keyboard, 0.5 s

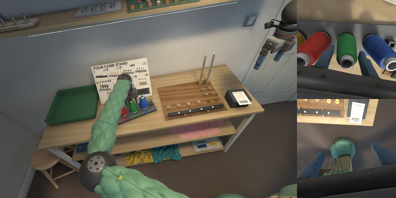R 497 431 552, 0 100 0, 92 0 40, 110. L -197 746 628, 0 100 0, 98 0 19, 57. Base. Camera 855, -8 75 66, 99 11 0

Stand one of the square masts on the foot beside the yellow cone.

L> d9 r54 x27
